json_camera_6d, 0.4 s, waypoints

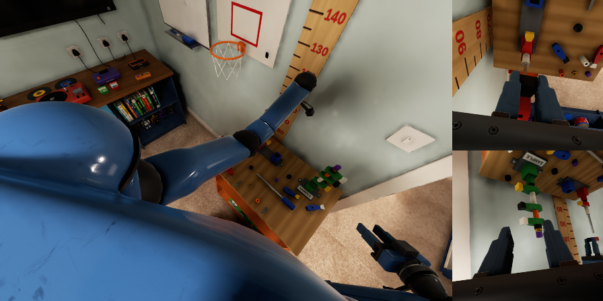R 474 262 502, 8 -31 95, -99 -9 6, 42. L 263 -156 758, -11 41 91, -76 55 -34, 23. Base. Camera 1593, 0 -53 -85
{"right": {"position": [0.474, 0.262, 0.502], "rotation": [-0.067, 0.947, 0.314, -0.994, -0.089, 0.057], "gripper": 0.042}, "left": {"position": [0.263, -0.156, 0.758], "rotation": [0.635, 0.730, -0.253, -0.765, 0.548, -0.340], "gripper": 0.023}, "base": [0.000, 0.000, 0.000]}

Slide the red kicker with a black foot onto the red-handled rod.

{"right": {"position": [0.474, 0.262, 0.502], "rotation": [-0.066, 0.947, 0.314, -0.994, -0.089, 0.057], "gripper": 0.042}, "left": {"position": [0.263, -0.123, 0.812], "rotation": [0.661, 0.711, -0.241, -0.742, 0.570, -0.354], "gripper": 0.001}, "base": [0.000, 0.000, 0.000]}
